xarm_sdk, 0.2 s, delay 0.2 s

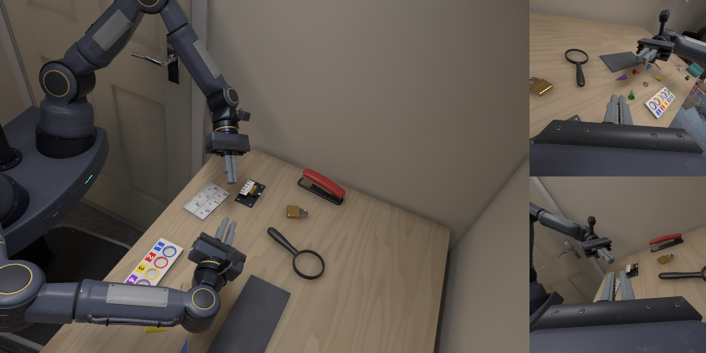R 620 -22 142, -12 99 -9, 92 7 -39, 9. L 570 131 129, 44 -75 -50, -73 -62 29, 2. Camera 780 -573 880, -12 70 -70, 95 30 13
right.set_servo_cartesian([620.0, -22.4, 142.1, -102.6, -66.4, 18.3])
right.set_gripper_position(66)
left.set_servo_cartesian([570.4, 131.1, 129.3, 149.6, -54.7, -23.8])
left.set_gripper_position(17)

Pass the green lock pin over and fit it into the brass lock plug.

right.set_servo_cartesian([674.4, -18.1, 138.3, -129.6, -65.3, 32.1])
right.set_gripper_position(72)
left.set_servo_cartesian([596.4, 183.2, 100.2, 167.8, -44.9, -33.1])
left.set_gripper_position(31)
